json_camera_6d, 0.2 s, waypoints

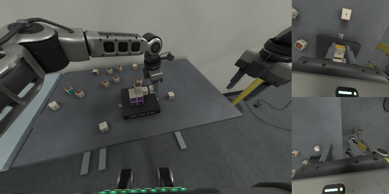R 315 -19 328, 0 66 75, 37 70 -61, 51. L 46 -51 496, 14 63 76, 21 73 -64, 30. Base. Head -2 49. Camera 1245, 0 -66 -75
{"right": {"position": [0.315, -0.019, 0.328], "rotation": [0.928, -0.282, 0.243, 0.372, 0.698, -0.612], "gripper": 0.051}, "left": {"position": [0.046, -0.051, 0.496], "rotation": [0.968, -0.249, 0.034, 0.212, 0.734, -0.645], "gripper": 0.030}, "base": [0.000, 0.000, 0.000], "head": [-0.031, 0.850]}

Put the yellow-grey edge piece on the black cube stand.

{"right": {"position": [0.315, -0.019, 0.328], "rotation": [0.928, -0.282, 0.243, 0.372, 0.698, -0.612], "gripper": 0.051}, "left": {"position": [0.045, -0.043, 0.506], "rotation": [0.968, -0.250, 0.035, 0.213, 0.734, -0.645], "gripper": 0.020}, "base": [0.000, 0.000, 0.000], "head": [-0.031, 0.850]}
